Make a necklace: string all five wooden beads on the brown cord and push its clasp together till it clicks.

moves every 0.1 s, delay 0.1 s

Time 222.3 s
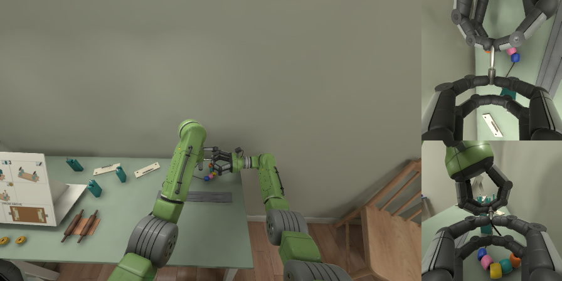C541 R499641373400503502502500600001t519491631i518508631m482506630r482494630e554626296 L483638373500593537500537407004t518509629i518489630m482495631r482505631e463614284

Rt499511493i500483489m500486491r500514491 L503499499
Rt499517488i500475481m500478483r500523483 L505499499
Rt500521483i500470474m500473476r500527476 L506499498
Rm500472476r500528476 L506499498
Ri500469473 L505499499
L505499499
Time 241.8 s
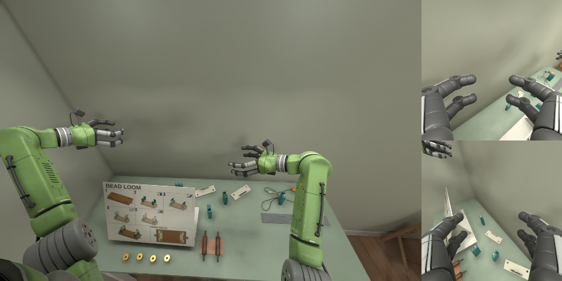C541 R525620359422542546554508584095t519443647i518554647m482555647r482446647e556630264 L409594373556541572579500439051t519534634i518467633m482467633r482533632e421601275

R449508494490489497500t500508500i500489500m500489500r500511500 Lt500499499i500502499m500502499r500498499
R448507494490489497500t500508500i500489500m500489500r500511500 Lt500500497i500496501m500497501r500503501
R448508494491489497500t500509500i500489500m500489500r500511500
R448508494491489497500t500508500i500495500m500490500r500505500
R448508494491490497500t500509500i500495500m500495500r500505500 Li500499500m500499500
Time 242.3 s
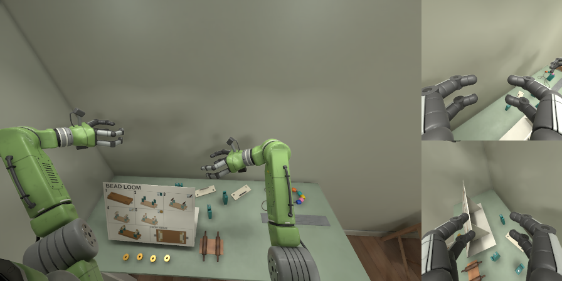C541 R497625356418553521537521591069t519453647i518539647m482540647r482461647e549626273 L409594373556541572579500439048t519532633i518468632m482468632r482532632e421601275

R447507494491490497500t500509500m500496500
R448507494491489497500t500502500i500494499m500495499r500506499
R448507494491489497500t500509498i500482496m500483496r500518496
R448507494491490497500t500504500i500499500m500499500r500501500
R448508494491490497500t500510498i500491498m500491498r500509498
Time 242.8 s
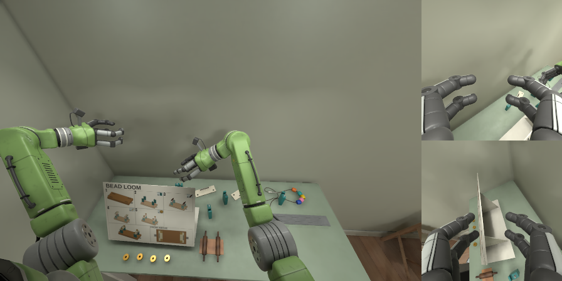C541 R468630352420560495520535591050t519463647i518530646m482530646r482470646e537618285 L409595373556541572579500439049t519532632i518467632m482467632r482532632e421601275

R451507495491490497500t500500501i500509502m500508502r500491502
R455506496492491497500i500506501m500506501r500494501
R465505496494494498500
R477503497496496499500
R489501498
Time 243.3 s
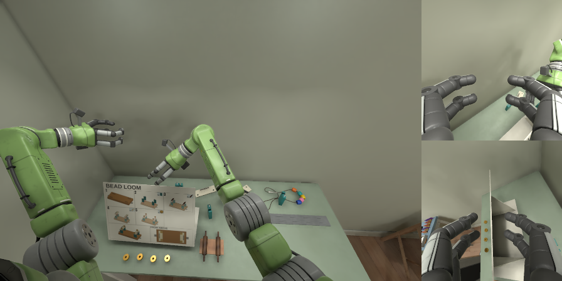C541 R443634349426562472507549587048t519468647i518532647m482531647r482468647e522606297 L409595373556541572579500439049t519532632i518467632m482467632r482532632e421601275

R497499499
Re498503503
hold
R502499499500500500500
R501499499
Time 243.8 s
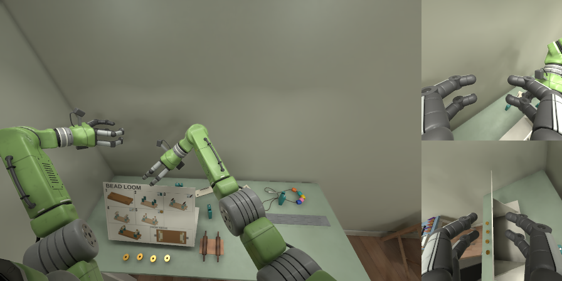C541 R440635349427561469506550586049t519468647i518533647m482532647r482468647e520605299 L409594373556541572579500439049t519532632i518467632m482467632r482532632e421601275

Rt500501500i500499500m500499500r500501500
R500503496t500506500i500495500m500495500r500505500
R499509492
R498515489t500505500i500495500m500495500r500505500
R497518488t500503499i500495499m500495499r500505499
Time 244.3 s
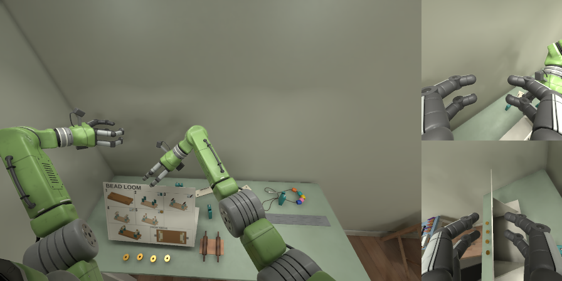C541 R439637347427561469506550586041t519472647i518529647m482529647r482471647e520606298 L409595373556541572579500439049t519532632i518467632m482467632r482532632e421601275

R497521487t500507498i500490498m500490498r500510498
R497521487t500501500i500499500m500499500r500501500
R497518488t500499501
R498514490
R499508494t500498500
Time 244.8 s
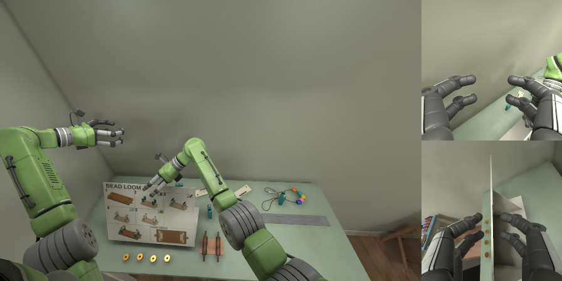C541 R437647342427561469506550586032t519476646i518524646m482524646r482476646e520613293 L409594373556541572579500439049t519532632i518467632m482467632r482532632e421601275

hold
R501499498
Rt500501500i500499500m500499500r500501500
Rt500505500i500495500m500495500r500505500
hold
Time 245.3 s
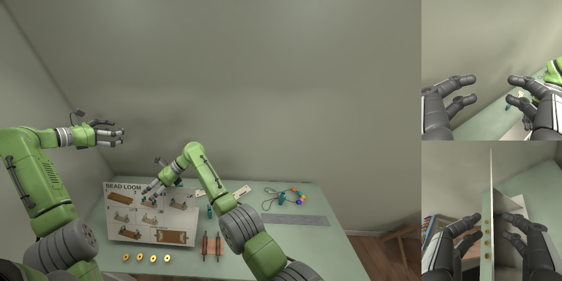C541 R436650340427561469506550586035t519474646i518525647m482525647r482475647e520614292 L409595373556541572579500439049t519532632i518467632m482467632r482532632e421601275

Rt500505500i500495500m500495500r500505500
Rt500505500i500495500m500495500r500505500
Rt500505500i500495500m500495500r500505500
Rt500505500i500495500m500495500r500505500
Rt500505500i500495500m500495500r500505500
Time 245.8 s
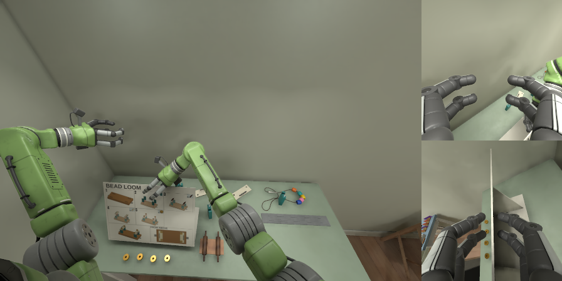C541 R436650340427561469506550586019t519483646i518518647m482518647r482482647e520614292 L409594373556541572579500439049t519532632i518467632m482467632r482532632e421601275

Rt500505500i500495500m500495500r500505500
Rt500505500i500495500m500495500r500505500
Rt500505500i500495500m500495500r500505500
Rt500505500i500495500m500495500r500505500
Rt500505500i500495500m500495500r500505500
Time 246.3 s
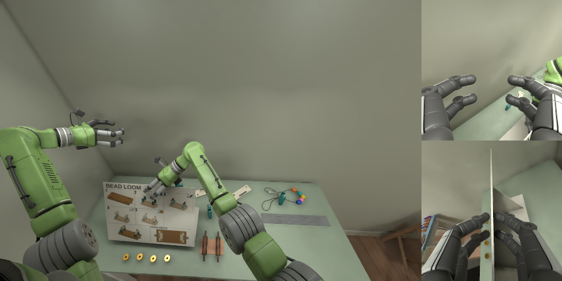C541 R436650340427561469506550586005t519490646i518511647m482511647r482489647e520614292 L409594373556541572579500439049t519532632i518467632m482467632r482532632e421601275

Rt500505500i500495500m500495500r500505500
Rt500501499i500498499m500498499r500501499
Rt500504498i500493497m500493497r500506497
Rt500508495i500487493m500487493r500511494
Rt500510495i500485492m500485492r500514493
Ri500486493m500486493
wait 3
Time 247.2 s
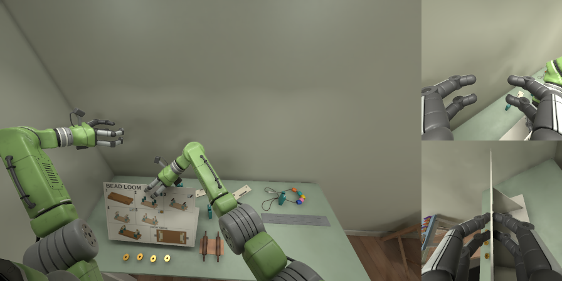C541 R436650340427561469506550586000t519494646i518507646m482507646r482493646e520614292 L409594373556541572579500439049t519532632i518467632m482467632r482532632e421601275

hold
R502499499
R502499500
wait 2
R501498497
R501495492503499500500
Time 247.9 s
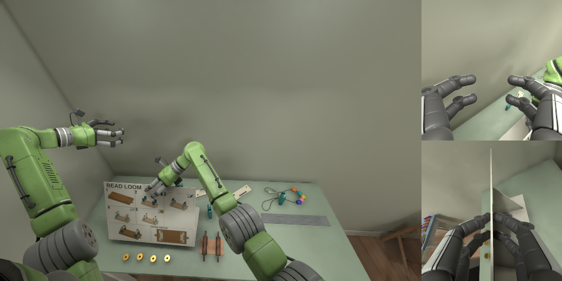C541 R437650341427561469506550586000t519494646i518507646m482507646r482493646e520614292 L409595373556541572579500439049t519532632i518467632m482467632r482532632e421601275

R500492486506499500500
R500491480509500500500e504515480 Le499499501
R500489476510500500500e505516476
R500488475511500499500e504513476
R500488476511500499500e504510477
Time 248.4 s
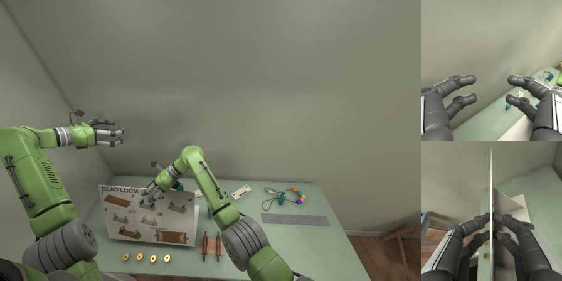C541 R436646333427565477506539592000t519494646i518507646m482507646r482493646e522620283 L409594373556541572579500439049t519532632i518467632m482467632r482532632e421601275

R500489476510499499500e504509478
R500489476509499500500e504508479
R500486477507500500500e503505482
R500483476504500500500e502502486
R500480476e501499490
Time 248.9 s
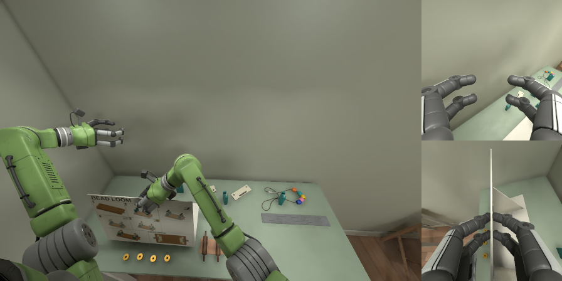C541 R436641322428569489506522597000t519494646i518507646m482507646r482493646e525625271 L409595373556541572579500439049t519532632i518467632m482467632r482532632e421601275

R500479477
R500478477
R501479478
R501483482
R500488487
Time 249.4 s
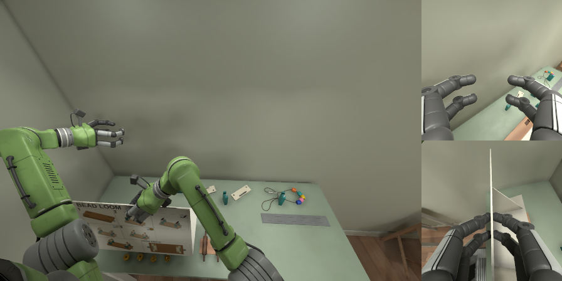C541 R435631310428569490506521598000t519494646i518507646m482507646r482493646e526624266 L409595373556541572579500439049t519532632i518467632m482467632r482532632e421601275

R501494493
hold
Rt500510495r500512495
R501498499
hold
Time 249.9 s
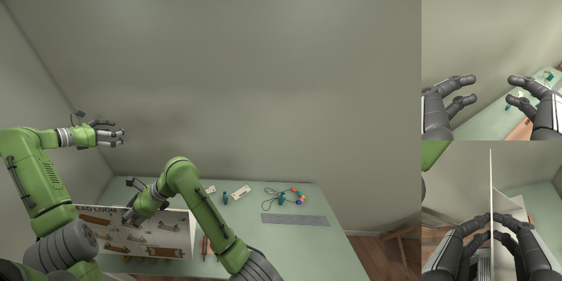C541 R435628307428569489506521598000t519494646i518507646m482507646r482493646e526623265 L409595373556541572579500439049t519532632i518467632m482467632r482532632e421601275

B500496500
B500489500
B499481500
B499473500
B498466499
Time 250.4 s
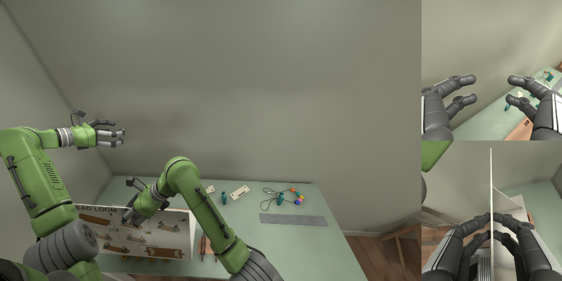C541 R436628307429569489506521598000t519494646i518507646m482507646r482493646e528623264 L410595373556540572579499439049t519532632i518467632m482467632r482532632e424601275

R505498498 B498459499
B498452500
B499446500
B498442500
B497438499
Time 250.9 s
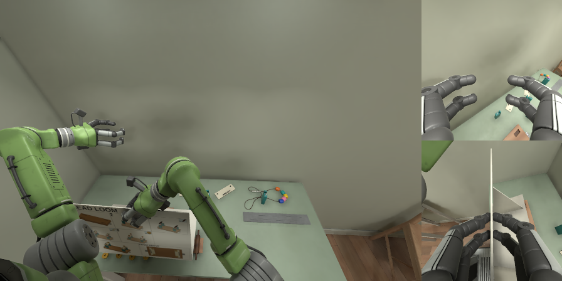C541 R436628307429569489506521598000t519494646i518507646m482507646r482493646e527624265 L410595373556541572579500439049t519532632i518467632m482467632r482532632e422601275

B497434499
B498431499
B498429499
B497428499
B497427499
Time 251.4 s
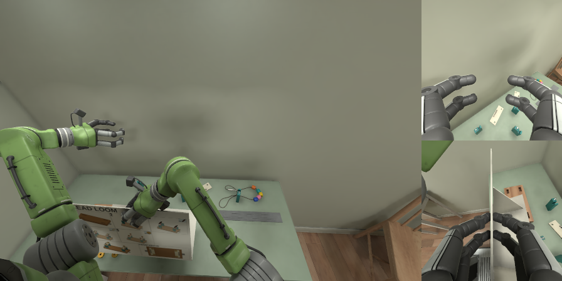C541 R435628307428569489506521598000t519494646i518507646m482507646r482493646e526623265 L409595373556541572579500439049t519532632i518467632m482467632r482532632e422601275

B497428500
B497429500
B497432499
B498435499
B498439499
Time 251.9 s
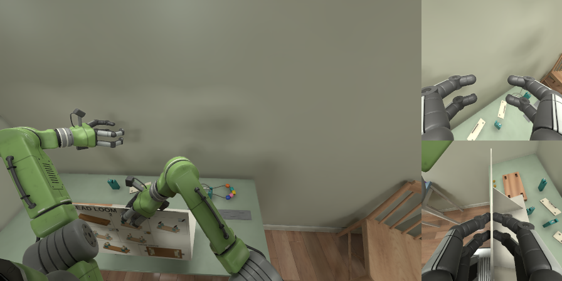C541 R435628307428569489506521598000t519494646i518507646m482507646r482493646e529623264 L409595373556541572579500439049t519532632i518467632m482467632r482532632e424601275

B498443500
B498449500
B498455500
B498462499
B499469499
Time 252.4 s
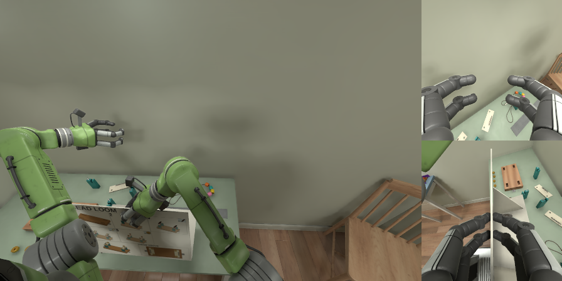C541 R434628307428569489506521598000t519494646i518507646m482507646r482493646e524623265 L409595373556541572579500439049t519532632i518467632m482467632r482532632e420601275

B499476500
L498500499 B499484500
B500492500
hold
hold
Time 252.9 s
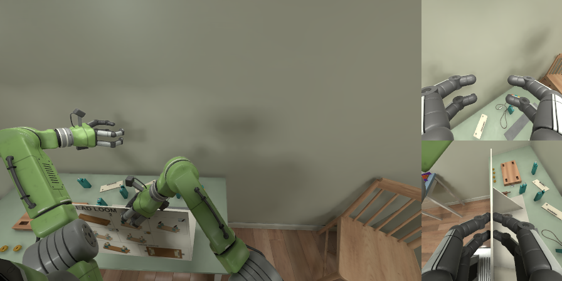C541 R434628307428569489506521598000t519494646i518507646m482507646r482493646e524623265 L409595373556541572579500439049t519532632i518467632m482467632r482532632e420601275

hold
hold
hold
hold
hold
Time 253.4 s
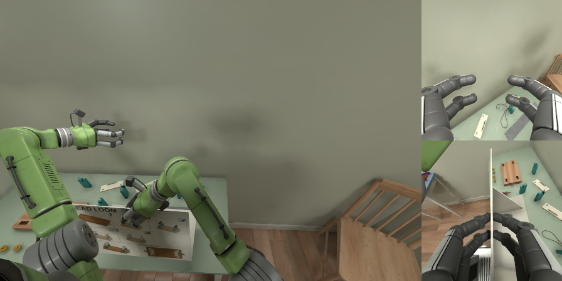C541 R435628307429569489506521598000t519494646i518507646m482507646r482493646e526623265 L409595373556541572579500439049t519532632i518467632m482467632r482532632e422601275

hold
hold
R499509499
R498520498500499500500
R498529497500498500500
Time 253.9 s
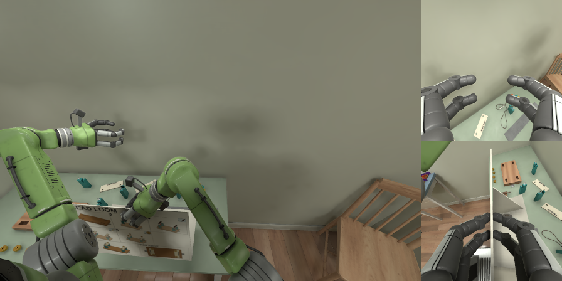C541 R435629307428569489506521598000t519494646i518507646m482507646r482493646e526624264 L409595373556541572579500439049t519532632i518467632m482467632r482532632e421601275

R498530498
R499525498
R500518499
R501514499
R501513499
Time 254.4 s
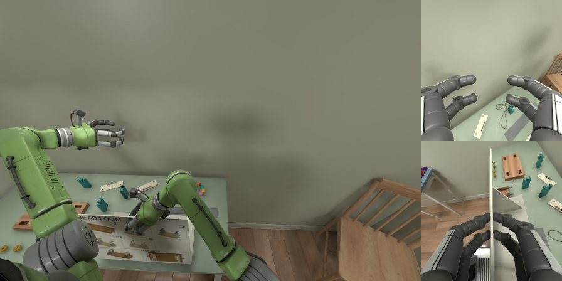C541 R433643306429569488504521598000t519494646i518507646m482507646r482493646e527629262 L409595373556541572579500439049t519532632i518467632m482467632r482532632e421601275

R502512501499500500500
R502509505498499500500
R502507511495500501500
R502506515493500501500 L502499499
R502505517492500500500
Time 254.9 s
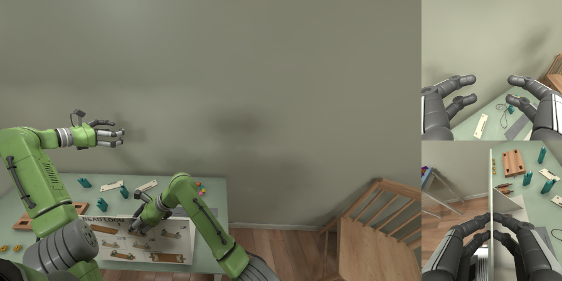C541 R433649309429568485503525597000t519494646i518507646m482507646r482493646e527630264 L409595373556541572579500439049t519532632i518467632m482467632r482532632e421601275

R502505517492500500500
R502505517492500501500
R502506516492500501500
R502506516492500500500
R502507516492501500500
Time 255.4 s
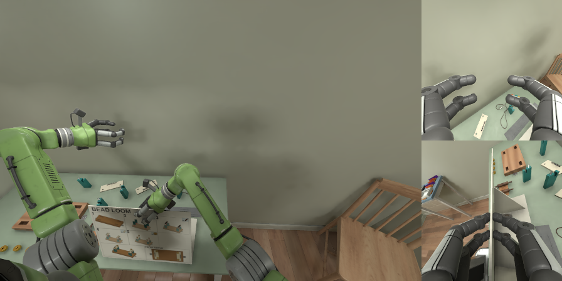C541 R434653318428565474503540592000t519494646i518507646m482507646r482493646e524626273 L409595373556541572579500439049t519532632i518467632m482467632r482532632e421601275

R502506514493501500500
R502505511494500500500
hold
R501500500
hold
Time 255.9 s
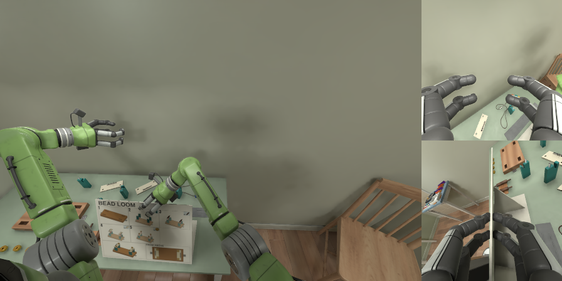C541 R434656325428561467503550586000t519494646i518507646m482507646r482493646e522623281 L409595373556541572579500439049t519532632i518467632m482467632r482532632e421601274

hold
Rt500505497i500493497m500493497r500506497
Rt500501500i500499500m500499500r500501500
Rt500499500i500501500m500501500r500499500
Rt500498500i500502500m500502500r500498500
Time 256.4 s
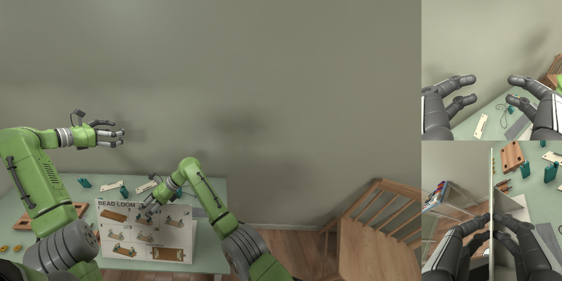C541 R434656325428561467503550587000t519493646i518508646m482508646r482493646e522623281 L409595373556541572579500439049t519532632i518467632m482467632r482532632e421601275

Rt500498500r500498500
Rt500497500i500502500m500502500r500497500
Rt500491500i500509500m500508500r500491500
Rt500486500i500517499m500513500r500486500
Rt500484500i500522499m500516500r500483500
